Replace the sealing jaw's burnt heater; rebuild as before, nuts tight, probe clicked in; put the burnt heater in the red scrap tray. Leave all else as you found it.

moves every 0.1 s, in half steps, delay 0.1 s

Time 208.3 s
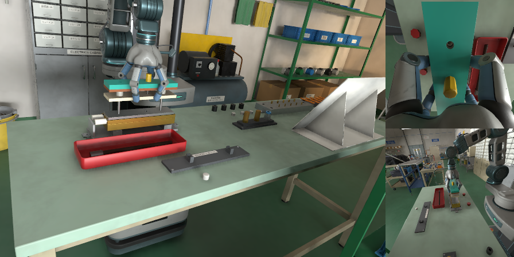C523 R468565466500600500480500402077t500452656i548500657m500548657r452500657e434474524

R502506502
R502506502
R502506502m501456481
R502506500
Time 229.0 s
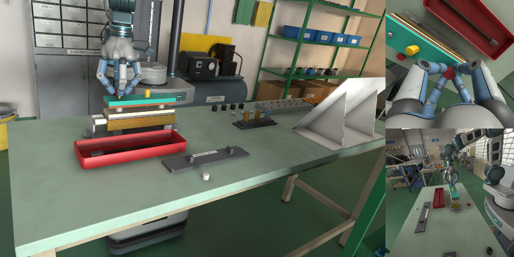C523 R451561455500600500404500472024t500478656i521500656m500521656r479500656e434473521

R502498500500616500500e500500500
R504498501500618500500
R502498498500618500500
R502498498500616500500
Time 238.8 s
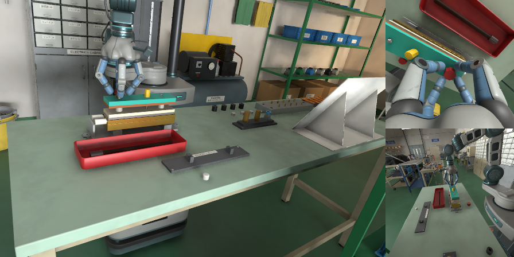C523 R452561455500600500409500459037t500472657i528500657m500528657r472500657e434473521

R502500500500384500500
R502500500502384500500
R500500500500384500500
R500500500500384500500
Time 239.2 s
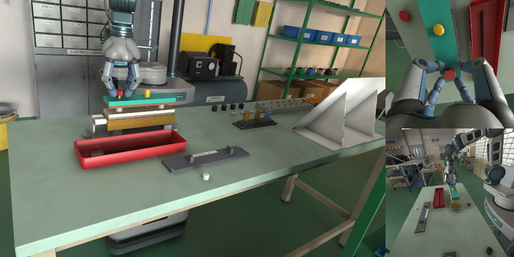C523 R452561455500600500470500405039t500471658i529500657m500529658r471500658e433473521

R498500500500384500500
R500500500500382500500
R500500500500382500500
R500500500500384500500
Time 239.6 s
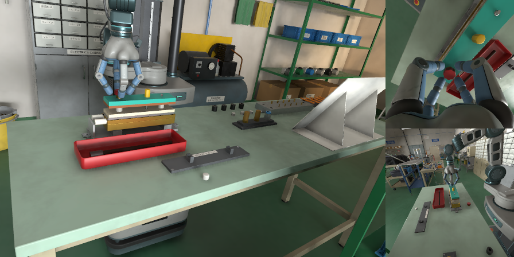C523 R452561455500600500551500414039t500471658i529500657m500529658r471500658e433473521

R500500500500384500500
R500500500500382500500e494506499
R500500500500382502500
R500500500500384500500
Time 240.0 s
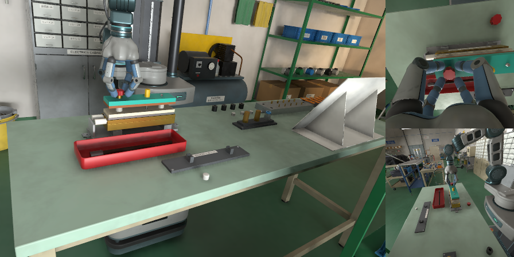C523 R452561455500600500598500481039t500471658i529500657m500529658r471500658e432474521

R502500500500384500500
R500500500500384500500
R500500502500384500500
R500500500500384500500
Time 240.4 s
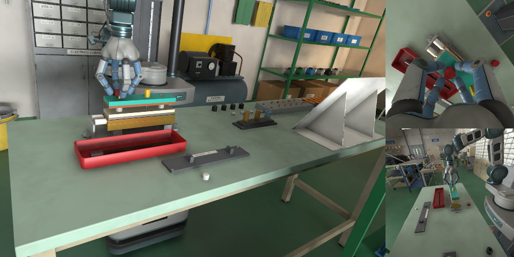C523 R452561455500600500580500561039t500471658i529500657m500529658r471500658e432474521

R500500500500382500500
R500498500500390500500
R500500500500430500500
R500500500498472500500
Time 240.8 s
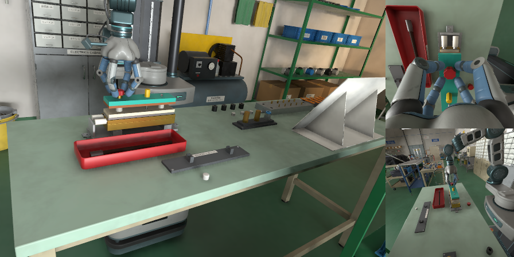C523 R452561455500600500509500600039t500471658i529500657m500529658r471500658e432474521

hold
hold
hold
hold
Rt500505500i494500500m500494500r506500500
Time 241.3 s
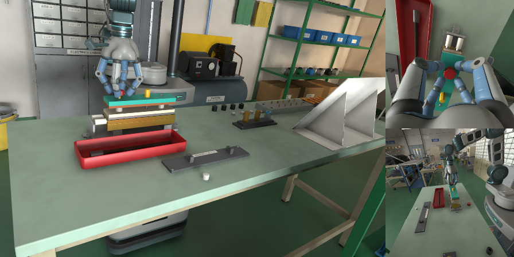C523 R452561455500600500497500600039t500471658i529500657m500529658r471500658e432474521

Ri489500500
Rt500505500i493500500m500494500r506500500
R500500500500510500500t500505500i495500500m500494500r506500500
R500500500500548500500t500505500i501500500m500494500r505500500
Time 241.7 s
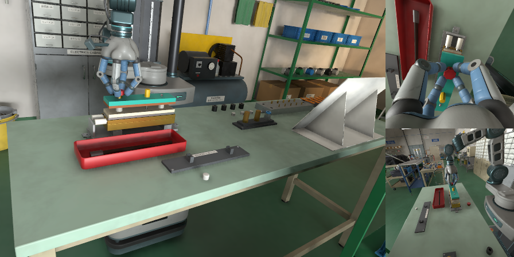C523 R452561455500600500498500600028t500476658i523500658m500524658r477500658e432474521

R502500500500588500500t500504498i492500497m500494497r506500497
R500502500500610500500t500507495i485500493m500488493r512500493e498504498
R500502500500616500500t500511493i478500489m500482489r518500489
R500500500500618500500t500513493i476500488m500479489r520500489
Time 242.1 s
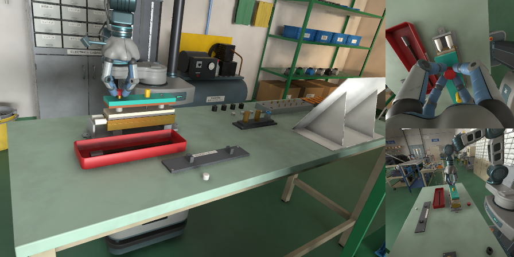C523 R452561455500600500557500582025t500478657i522500658m500521657r479500657e432474521

R502498500500618498500t500514494i477500488m500479489r521500489
R502498500500618500500t500513494
R502498500500616500500
R502498500500616500500
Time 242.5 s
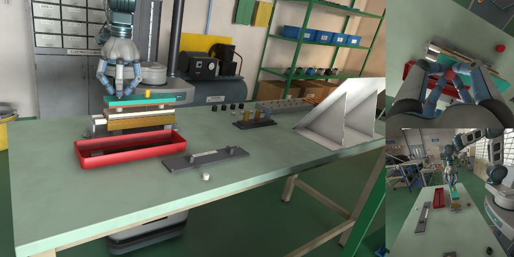C523 R452561455500600500599500512023t500479656i521500657m500521657r479500657e432474521

R502498500500616500500
R502498500500618500500e498502500
R502498500500618500500
R502498500498616500500
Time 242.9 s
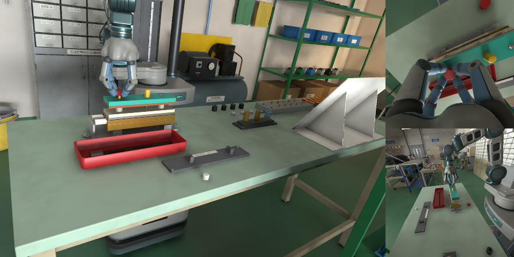C523 R452561455500600500575500434023t500479656i521500657m500521657r479500657e432474521

R502498500500616500500
R502498500500618500500
R502498500500618500500
R502498500500616500500
